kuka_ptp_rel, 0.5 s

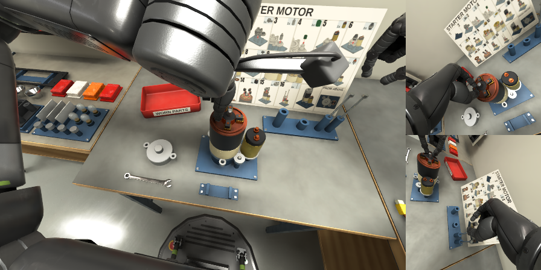R joints 112 66 -72 101 112 -82 -15, 462 -272 1063, 0 0 -100, 56 83 0, 7, tips 15 31 124, 16 62 126, 6 43 74, -10 41 66, -22 39 60. L joints 126 23 -83 129 86 -97 104, 359 24 1019, 0 1 -100, -100 2 0, 0, tips 15 -36 124, 16 -56 126, 6 -44 66, -10 -41 59, -22 -41 54. Torso joints 198. Base. Camera 138 12 1269, 53 12 -84, 17 -98 -3

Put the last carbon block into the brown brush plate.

R: GRIP(7.6)
L: GRIP(3.6)
L: SET_thumb({thumb_x 0.1, thumb_y 8.7, thumb_z 1.7})
L: SET_index({index_x -0.6, index_y -8.1, index_z 1.7})
